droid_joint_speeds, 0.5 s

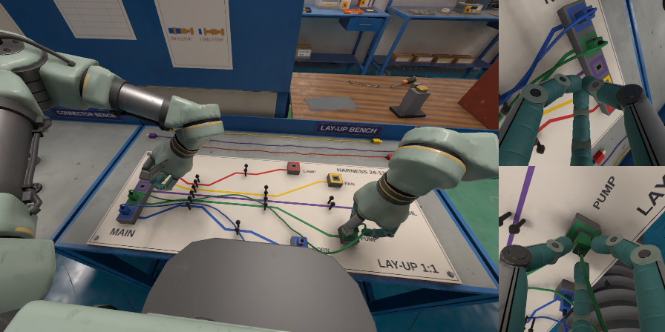R joints 107 56 -109 143 -117 95 57, 319 -230 903, 0 1 -100, -100 -1 0, 25, tips 0 -20 147, 18 10 146, -18 10 146. L joints 108 32 -118 122 -134 137 133, 381 284 933, -10 64 -76, -12 75 64, 0, tips 0 7 147, 7 -4 147, -6 -4 147. Torso joints 308. Base. Camera 103 7 1340, 66 7 -75, 10 -99 0

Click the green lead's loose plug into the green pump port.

[0.01, -0.02, 0.00, 0.00, 0.00, 0.02, 0.01, 0.91, 0.000, 0.014, 0.002, -0.011, -0.005, 0.000, 0.012, -0.006, 0.000, 0.00, 0.00, 0.00, 0.00, 0.00, 0.00, 0.00, 1.00, 0.000, 0.000, 0.000, 0.000, 0.000, 0.000, 0.000, 0.000, 0.000, 0.000, 0.000, 0.000, 0.000]
